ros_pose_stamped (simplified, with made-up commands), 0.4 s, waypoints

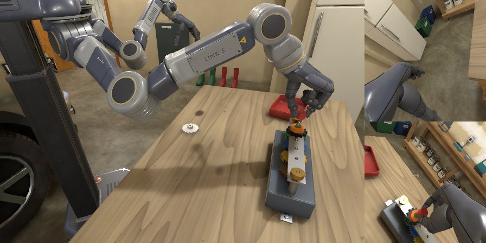R 578 -571 156, 2 -1 -100, 94 -34 2, 5, tips 15 34 124, 15 62 126, 6 45 63, -10 42 56, -22 42 51. L 541 133 186, 0 0 -100, -100 0 0, 96, tips 15 12 123, 21 -106 124, 4 -106 125, -13 -107 122, -28 -104 102. Base. Camera 174 -912 429, 25 81 -53, 95 -32 -5
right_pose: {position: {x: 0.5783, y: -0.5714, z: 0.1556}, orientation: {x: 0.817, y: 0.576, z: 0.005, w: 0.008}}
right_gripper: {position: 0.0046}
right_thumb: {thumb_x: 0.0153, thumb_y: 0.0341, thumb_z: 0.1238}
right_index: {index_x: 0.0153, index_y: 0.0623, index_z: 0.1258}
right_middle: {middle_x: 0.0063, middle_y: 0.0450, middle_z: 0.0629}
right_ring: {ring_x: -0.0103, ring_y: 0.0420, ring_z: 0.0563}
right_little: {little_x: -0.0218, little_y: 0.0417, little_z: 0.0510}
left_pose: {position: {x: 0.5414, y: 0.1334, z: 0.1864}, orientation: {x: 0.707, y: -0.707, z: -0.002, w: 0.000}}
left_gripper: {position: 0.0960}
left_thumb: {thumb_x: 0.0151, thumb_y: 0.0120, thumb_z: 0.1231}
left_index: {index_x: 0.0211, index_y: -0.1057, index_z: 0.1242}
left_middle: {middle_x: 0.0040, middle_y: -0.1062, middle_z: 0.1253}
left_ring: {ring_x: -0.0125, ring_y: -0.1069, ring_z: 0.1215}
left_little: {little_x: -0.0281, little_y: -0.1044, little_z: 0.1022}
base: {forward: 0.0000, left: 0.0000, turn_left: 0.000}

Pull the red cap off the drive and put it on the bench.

right_pose: {position: {x: 0.5754, y: -0.5694, z: 0.1658}, orientation: {x: 0.819, y: 0.574, z: 0.005, w: 0.007}}
right_gripper: {position: 0.0000}
right_thumb: {thumb_x: 0.0178, thumb_y: 0.0611, thumb_z: 0.1118}
right_index: {index_x: 0.0208, index_y: 0.0303, index_z: 0.1113}
right_middle: {middle_x: 0.0063, middle_y: 0.0450, middle_z: 0.0628}
right_ring: {ring_x: -0.0105, ring_y: 0.0422, ring_z: 0.0561}
right_little: {little_x: -0.0214, little_y: 0.0417, little_z: 0.0509}
left_pose: {position: {x: 0.5418, y: 0.1331, z: 0.1864}, orientation: {x: 0.707, y: -0.707, z: -0.001, w: 0.000}}
